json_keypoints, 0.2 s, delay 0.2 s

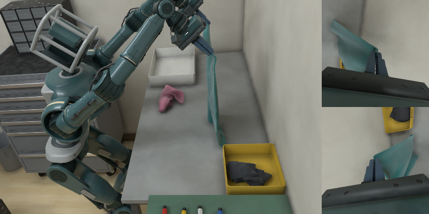R 608 -135 1291, 67 -1 -74, -74 0 -67, 3. L 608 118 1292, 67 0 -74, 74 0 67, 4. Base. Camera 577 -1106 1769, -14 80 -58, 99 8 -12
{"right": {"points": [527.6, -134.1, 1379.8, 616.4, -135.3, 1298.3, 599.7, -135.4, 1283.2]}, "left": {"points": [527.8, 117.9, 1380.9, 617.3, 118.3, 1300.1, 599.3, 118.2, 1283.8]}, "base": [0.0, 0.0, 0.000]}

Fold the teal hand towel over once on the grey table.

{"right": {"points": [529.3, -130.8, 1379.1, 617.0, -132.5, 1296.6, 602.1, -132.7, 1283.3]}, "left": {"points": [529.4, 121.4, 1379.8, 617.3, 121.2, 1297.5, 602.5, 121.1, 1284.1]}, "base": [1.4, 1.7, 0.003]}
